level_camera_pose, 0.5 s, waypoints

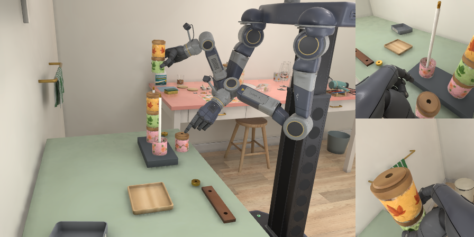R -80 213 1379, -68 58 -46, -56 0 83, 51, tips 15 13 125, 23 79 126, 7 79 125, -10 43 56, -22 42 51. L 65 433 1181, -58 79 20, 32 0 95, 61, tips 15 5 124, 15 -97 125, 6 -44 75, -10 -40 66, -22 -39 59. Base. Camera 1344, 1 32 95, 100 -3 0
R480553595432558454444500583051t500500500i500500500m500500500r500500500l500500500 L516608545442579520532500595061t500500500i500500500m500500500r500500500l500500500 B500500500

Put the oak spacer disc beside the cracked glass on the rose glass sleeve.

R480553595432558454444500583036t501535491i499484497m500482495 L510617547442579520532500595053t500494501i500507500m501500500l500500501
